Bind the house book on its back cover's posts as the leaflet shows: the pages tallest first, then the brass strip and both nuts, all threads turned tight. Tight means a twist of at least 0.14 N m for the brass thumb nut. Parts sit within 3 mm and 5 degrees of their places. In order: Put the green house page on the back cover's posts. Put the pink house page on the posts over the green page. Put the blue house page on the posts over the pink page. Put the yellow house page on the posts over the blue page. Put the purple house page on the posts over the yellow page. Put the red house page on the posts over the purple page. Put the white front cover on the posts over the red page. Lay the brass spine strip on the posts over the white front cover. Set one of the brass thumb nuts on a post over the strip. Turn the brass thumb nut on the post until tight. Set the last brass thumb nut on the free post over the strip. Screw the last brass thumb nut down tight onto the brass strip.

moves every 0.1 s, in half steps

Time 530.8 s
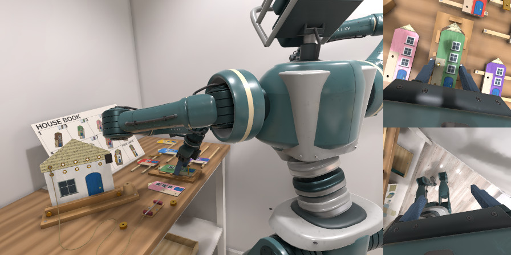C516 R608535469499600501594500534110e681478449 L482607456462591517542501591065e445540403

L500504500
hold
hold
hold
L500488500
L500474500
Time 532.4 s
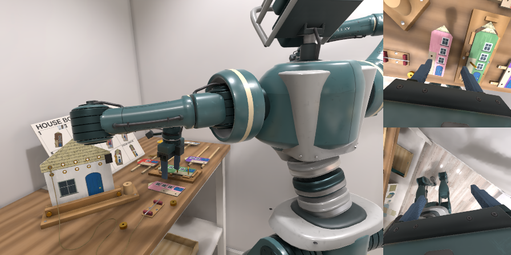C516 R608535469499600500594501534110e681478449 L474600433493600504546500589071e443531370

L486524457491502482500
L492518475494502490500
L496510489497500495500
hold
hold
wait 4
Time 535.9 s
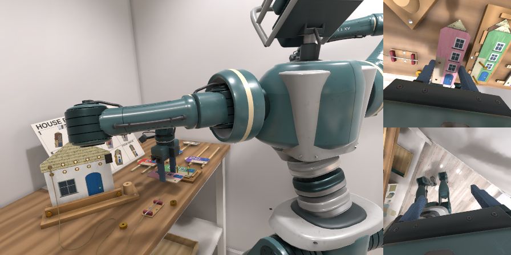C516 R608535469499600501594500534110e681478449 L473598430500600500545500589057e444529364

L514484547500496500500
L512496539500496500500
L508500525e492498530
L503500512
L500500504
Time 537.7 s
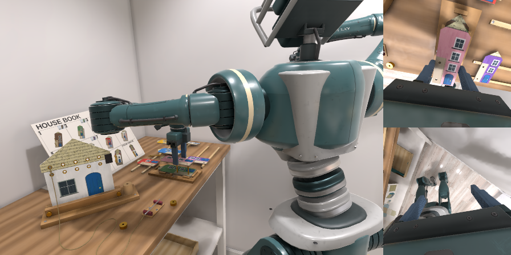C516 R608535469499600500594500534110e681478449 L483596455499600499542502591057e443532393

L506512510
L501514502
L500512500
L500510500
hold
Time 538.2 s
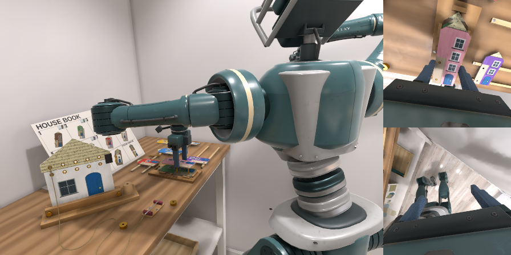C516 R608535469499600501594500534110e681478449 L483599455499600499542501591057e443533395

hold
L500500500
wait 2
L500508500
L500516500
L500528500
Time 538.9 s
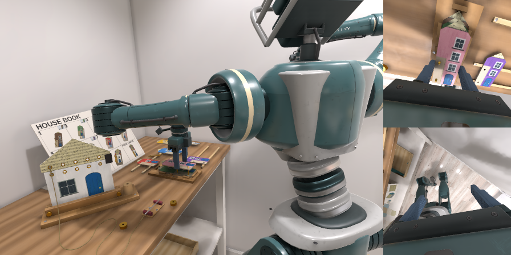C516 R608535469499600500594500534110e681478449 L483602455499600499542501591057e443534395

L501534502
L500528500
L500518500500500500511
hold
hold
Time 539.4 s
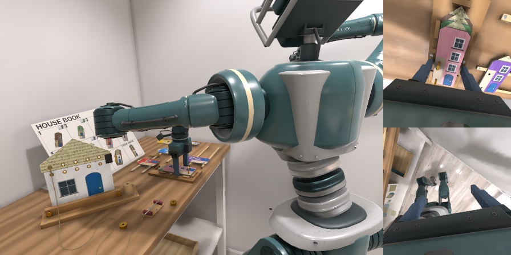C516 R608535469499600500594500534110e681478449 L483607455499600499542502591068e443536396

L500500500
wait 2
L500488500
L500474500
L500454500e497480495
L498444504500500500503e497476495
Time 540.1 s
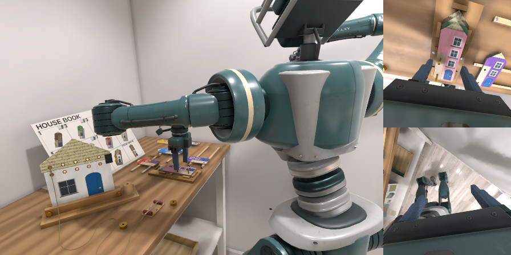C516 R608535469499600501594500534110e681478449 L483600455499600499542501591068e443534395

L494454517501500502500e500482507
L489474537502500503500e503492524
L482490562501500506500e508500544
L476500584502500508500e514500562
L474508597505500509500e520498572
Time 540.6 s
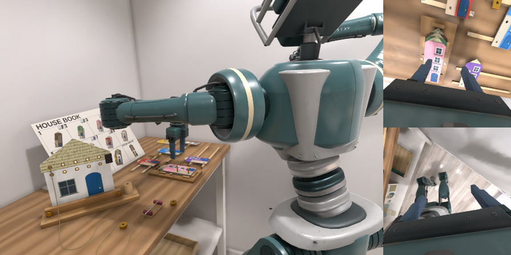C516 R608535469499600501594500534110e681478449 L479596471494600501542501591071e445532404

Re500504500 L472508601506500510500e523504570
L470504602506500510500e529502571
Re501494502 L472508601505500509500
L470510602508500509500
L472508601508500509500
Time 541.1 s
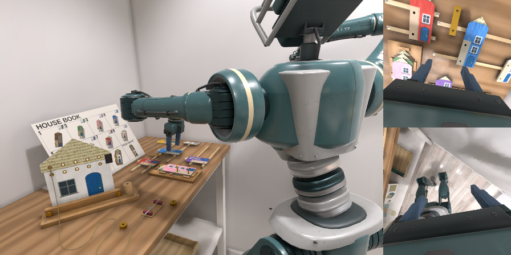C516 R608535469499600501594500534110e681478449 L470598498486599506542501591071e453531424

L475510594506500510500
L477506582505500509500
L482504560506500506500
L489502537
L496502516
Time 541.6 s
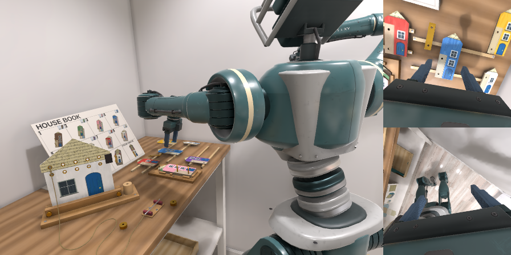C516 R608535469499600501594500534110e681478449 L466599514480598509542500591071e463533436

hold
L498500501
hold
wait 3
L500510500
L499522503500502500500
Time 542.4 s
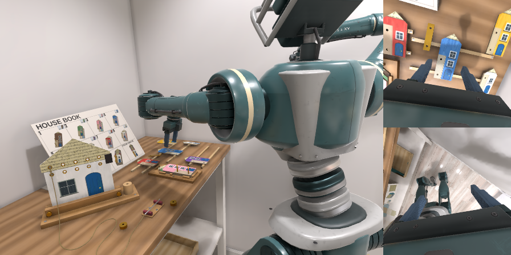C516 R608535469499600501594500534110e681478449 L465600514480598510542499591071e463534437

L499538503500504500500
L499548503
L498540501
L500528500
hold
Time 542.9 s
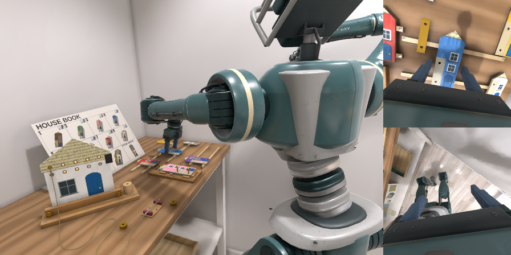C516 R608535469499600500594500534110e681478449 L465609515480598510544500590071e465538438

L500504500
L500500500
L500500500500502500479
hold
hold
